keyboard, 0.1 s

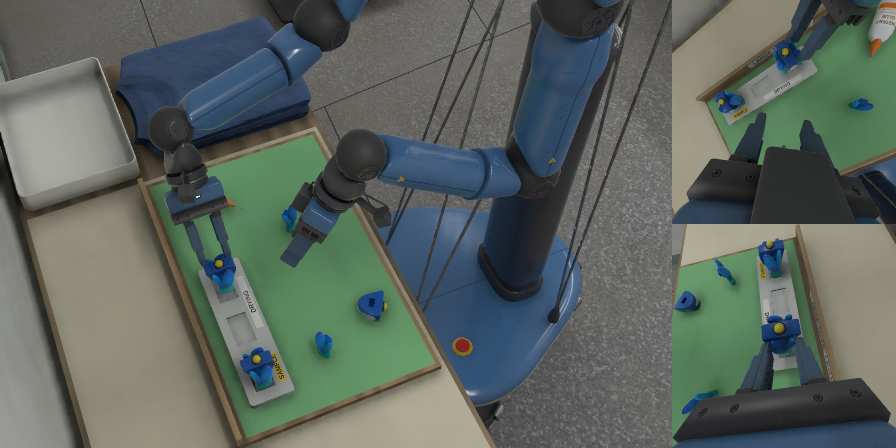R -217 1311 858, 27 77 -58, -92 2 -39, 33. L -71 1241 825, -46 88 -13, 27 28 92, 50. Base. Camera 1403, -1 82 57, 100 1 0

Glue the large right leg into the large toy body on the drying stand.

R> f6 x32
